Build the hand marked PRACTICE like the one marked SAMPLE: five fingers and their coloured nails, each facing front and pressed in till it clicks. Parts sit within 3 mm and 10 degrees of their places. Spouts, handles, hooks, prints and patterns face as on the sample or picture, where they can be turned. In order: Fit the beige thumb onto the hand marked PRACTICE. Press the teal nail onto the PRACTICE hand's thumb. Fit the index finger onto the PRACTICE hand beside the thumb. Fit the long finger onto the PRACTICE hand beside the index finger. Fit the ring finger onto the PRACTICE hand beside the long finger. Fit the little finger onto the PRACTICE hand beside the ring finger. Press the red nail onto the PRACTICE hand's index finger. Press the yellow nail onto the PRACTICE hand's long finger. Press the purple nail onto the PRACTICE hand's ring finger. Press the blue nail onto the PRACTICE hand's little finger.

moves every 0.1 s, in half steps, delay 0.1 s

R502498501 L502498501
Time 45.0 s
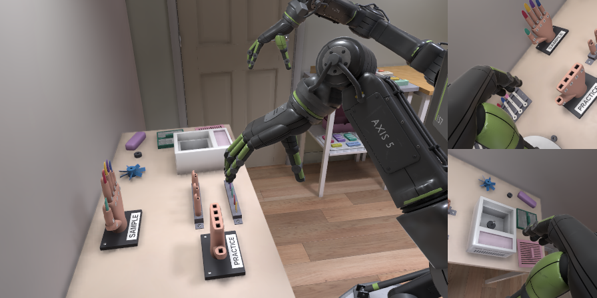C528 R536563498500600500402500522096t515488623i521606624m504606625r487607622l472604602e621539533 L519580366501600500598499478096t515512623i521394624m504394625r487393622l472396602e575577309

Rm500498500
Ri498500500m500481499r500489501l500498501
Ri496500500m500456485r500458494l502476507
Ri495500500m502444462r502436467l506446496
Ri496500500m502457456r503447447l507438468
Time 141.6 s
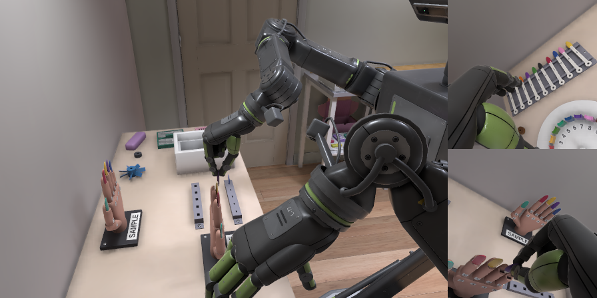C528 R496595394487599498401487504000t515539624i517552626m506545563r490543556l478542551e536540470 L513589314501600501599499514096t515512623i521394624m504394625r487393622l472396602e585586280

hold
hold
R498500501
R493504502
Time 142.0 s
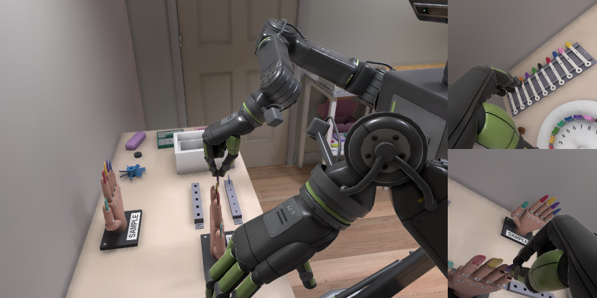C528 R496595394487599498401487504000t515539624i517552626m506545563r490543556l478542551e536540470 L513589314501600501599499514096t515512623i521394624m504394625r487393622l472396602e585586280

R493506502
R498508501
R501508502
R503508503
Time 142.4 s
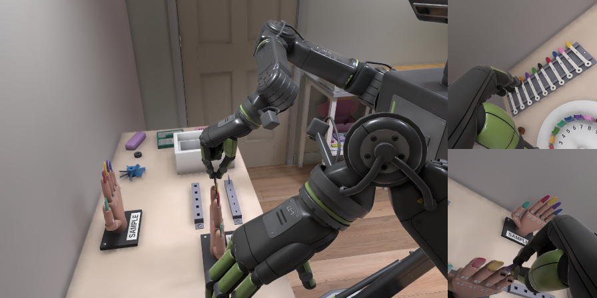C528 R494596394487599498401487504000t515539624i517552626m506545563r490543556l478542551e535541470 L513589314501600501599499514096t515512623i521394624m504394625r487393622l472396602e585586280

R503508503
R501508502
R501508502t503512496i501489496
R503508503
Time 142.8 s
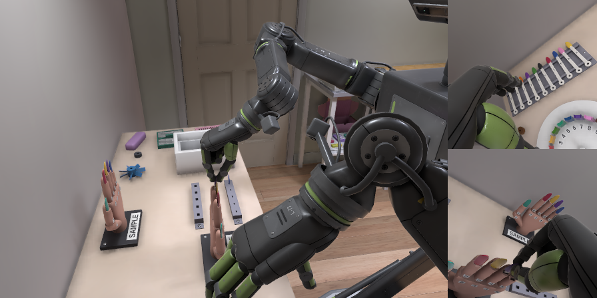C528 R495599394487599498401487503000t515539624i517552626m506545563r490543556l478542551e535543470 L513589314501600501599499514096t515512623i521394624m504394625r487393622l472396602e585586280

R503506503
R501502502
hold
hold
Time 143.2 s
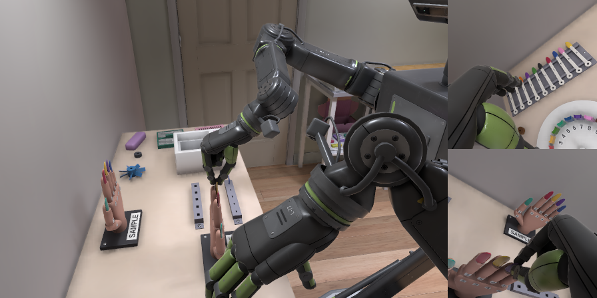C528 R495600394487599498401487504000t515540624i516553626m507545563r490543556l478542551e534543470 L513589314501600501599499514096t515512623i521394624m504394625r487393622l472396602e585586280

R504502501t503515494i503484494m500500501
R504504501t505527487i506472486r500500501l500500501
R505506503t507538478i509461475
R505510503t507538478i508461474
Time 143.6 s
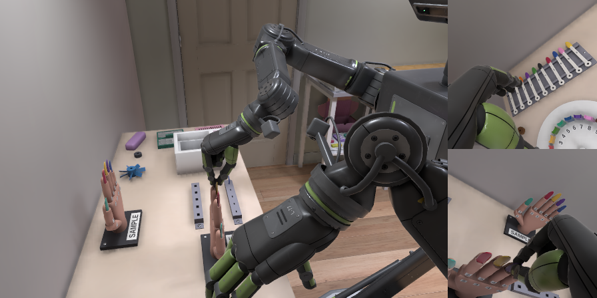C528 R495600394486599498401487504000t515541624i517552626m506545564r490543557l478542552e534543470 L513589314501600501599499514096t515512623i521394624m504394625r487393622l472396602e585586280

R505512503r500501499l500500499
R505514503i509461474m500500499
R505518503
R505518503
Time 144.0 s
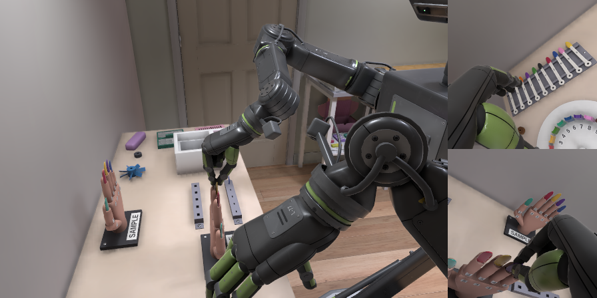C528 R495601394486599497401486504000t515542624i517552626m506545563r490543556l478542551e534543470 L513589314501600501599499514096t515512623i521394624m504394625r487393622l472396602e585586280

R505520503
R505524503
R507526504t506536478i509460474
R507528504
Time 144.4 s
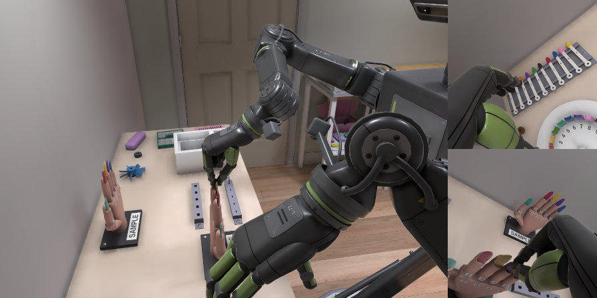C528 R495601394485599497401485504000t514542623i516553626m507545563r490543556l478542551e534544470 L513589314501600501599499514096t515512623i521394624m504394625r487393622l472396602e585586280

R505528503
R505528503
hold
hold
R505522503e499502498
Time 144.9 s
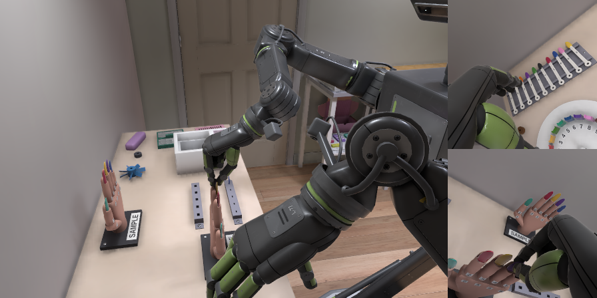C528 R495601394485599497401485504000t514543623i516554626m507545563r490543556l478542551e534544470 L513589314501600501599499514096t515512623i521394624m504394625r487393622l472396602e585586280

R505516503e501496498
R503512503e499500498
R503506503
R503500503
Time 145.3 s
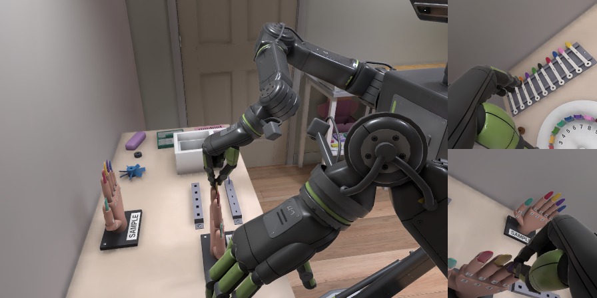C528 R495601394486599497401486504000t514543623i516554626m507545563r490543556l478542551e535542470 L513589314501600501599499514096t515512623i521394624m504394625r487393622l472396602e585586280

R503496503
hold
hold
Rt503519491i504477490
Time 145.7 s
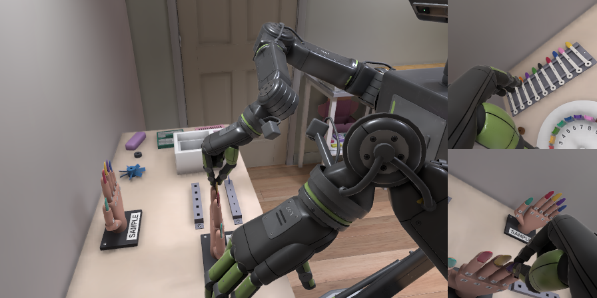C528 R495601394487599498401487504000t514543623i516554626m507545563r490543556l478542551e535542470 L513589313501600501599499514096t515512623i521394624m504394625r487393622l472396602e585586280

R501498502t499500500i500499500
Rt500498500i500502500
R501494504t500497500i499504500
R502474509500502500500t501492500i499510499m500499503r500499502l500499501
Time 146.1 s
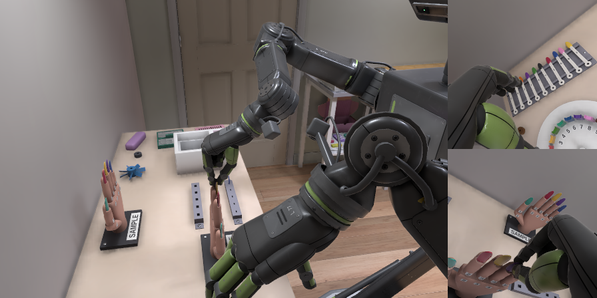C528 R495601394487599498401487503000t514540624i516555627m507545563r490543556l478542551e535542470 L513589314501600501599499514096t515512623i521394624m504394625r487393622l472396602e585586280

R506454516500508500500t501490500i498512498m500499506r500498505l500500503
R516458533500530500500t501493501i499509498m500500507r500499504l500499504
R526476548500554500500i499503499m500500506r500497504l501499503
R529488555500564500500i500498501m500500505r500498504l501498505
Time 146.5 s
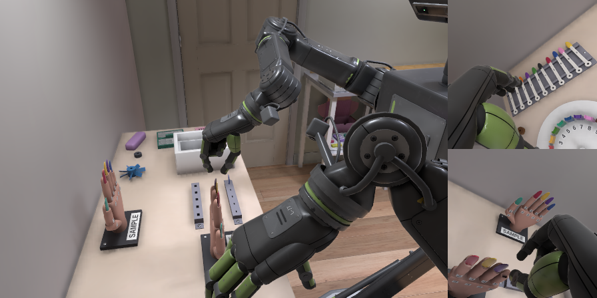C528 R497593399487599500403487519009t515531624i515565625m507544569r490542560l478541554e537537470 L513589314501600501599499514096t515512623i521394624m504394625r487393622l472396602e585586280

R526496557500566500500m500499504e506482477
R524504558502568501500i500498500m500500502l501499504e514470473
R521510560502568501500m500500502r500500502e523456467
R516516558502568501500e523458467
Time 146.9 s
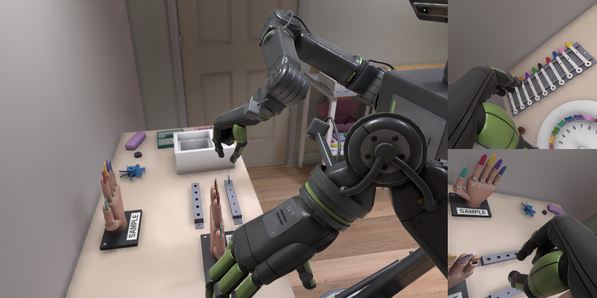C528 R502594411488599506424487563007t515531624i515563626m507543573r490540564l479539559e540531465 L513589314501600501599499514096t515512623i521394624m504394625r487393622l472396602e585586280

R512520557500566500500e509482475
R506526555501566498500r500501501e491510487
R500532556501566498500e483526493
R498534553500566500500
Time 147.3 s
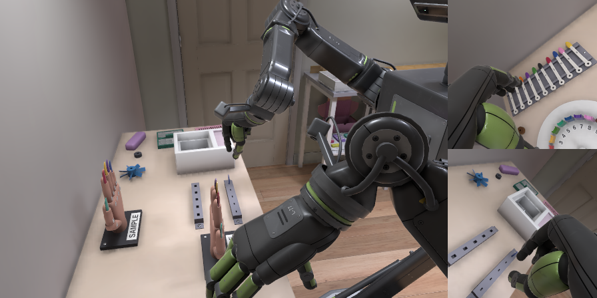C528 R504599423493599511464487593007t515531624i515563625m507543574r490540565l479539559e540531462 L513589313501600501599499514096t515512623i521394624m504394625r487393622l472396602e585586280

R499534551502566501500
R497536551502566501500
R497536551500564500500
R497536551500564500500
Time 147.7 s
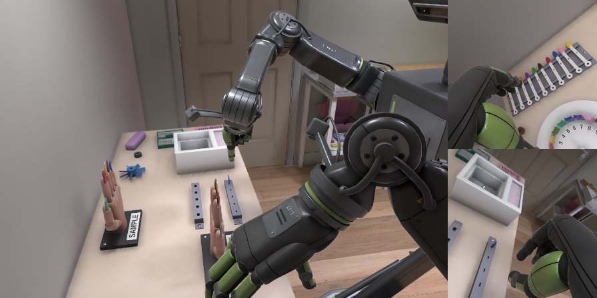C528 R504607434499599513514487598007t515531624i515563625m507543574r490540566l479539560e536538464 L513589314501600501599499514096t515512623i521394624m504394625r487393622l472396602e585586280

R497536551500564500500
R497536551500566500500
R497536551500566500500e489536524
R497536551500564500500e491534525
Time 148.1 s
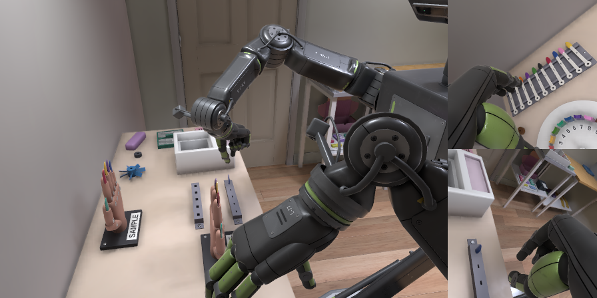C528 R503615445506599512559487580007t515531624i515563625m507543574r490540566l479539560e533547469 L513589314501600501599499514096t515512623i521394624m504394625r487393622l472396602e585586280

R495536548499564502500e493542535
R497540549499564502500
R497542549500564500500
R498544545500564500500
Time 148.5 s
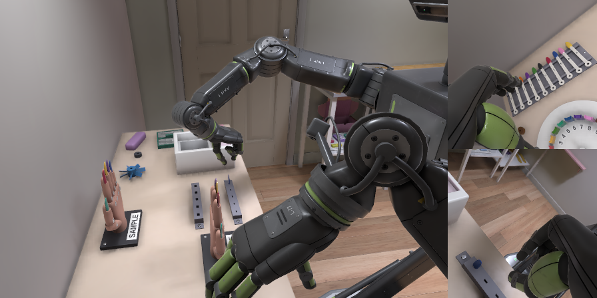C528 R502624455510599508590487542007t515531624i515563625m507543574r490540566l479539560e532556477 L513589314501600501599499514096t515512623i521394624m504394625r487393622l472396602e585586280

R500546539500562500500
R501548529499550502500
R501548519499534502500
R502530509500518500500
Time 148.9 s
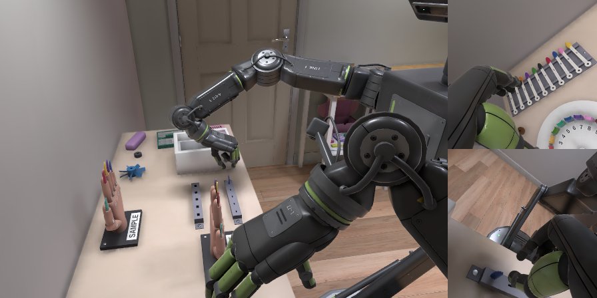C528 R501635462513599503599487501007t515531624i515563625m507543574r490540566l479539560e532564484 L513589314501600501599499514096t515512623i521394624m504394625r487393622l472396602e585586280

R501508502
hold
hold
hold
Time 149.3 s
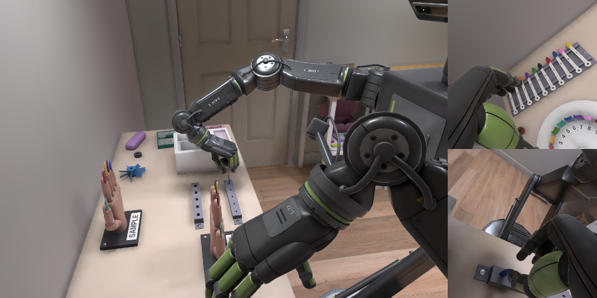C528 R501637463513599502599487496007t515531624i515563625m507543574r490540566l479539560e532565484 L513589314501600501599499514096t515512623i521394624m504394625r487393622l472396602e585586280

hold
R502510501498498501500
R500522500t500505500i501495500
R501524502
